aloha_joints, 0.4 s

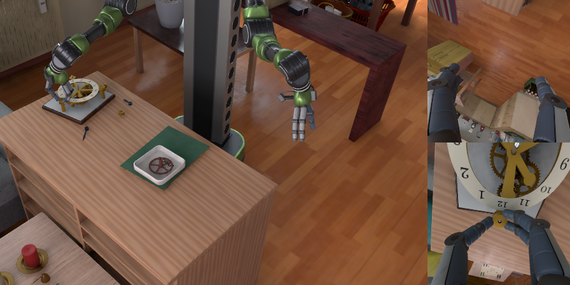R joints 0 26 61 -39 -78 -99, 635 -287 882, 0 1 -100, -25 97 1, 15, tips 0 -17 144, 12 14 146, -12 15 145. L joints 41 35 74 -29 -110 -44, 532 685 1057, 33 34 -88, -94 6 -33, 126, tips 0 75 145, 12 -74 147, -12 -74 147. Torso joints 746. Base. Camera 1762 930 2073, -67 -32 -67, -46 89 4
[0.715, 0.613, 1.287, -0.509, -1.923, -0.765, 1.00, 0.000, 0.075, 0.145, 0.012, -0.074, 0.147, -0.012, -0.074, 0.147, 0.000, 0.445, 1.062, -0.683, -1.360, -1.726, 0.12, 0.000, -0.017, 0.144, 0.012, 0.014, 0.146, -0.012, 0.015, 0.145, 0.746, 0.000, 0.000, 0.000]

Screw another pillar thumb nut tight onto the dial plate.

[0.715, 0.613, 1.285, -0.509, -1.923, -0.764, 1.00, 0.000, 0.075, 0.145, 0.012, -0.074, 0.147, -0.012, -0.074, 0.147, -0.004, 0.489, 0.993, -0.695, -1.449, -1.578, 0.11, 0.000, -0.018, 0.144, 0.012, 0.015, 0.146, -0.012, 0.017, 0.146, 0.746, 0.000, 0.000, -0.001]
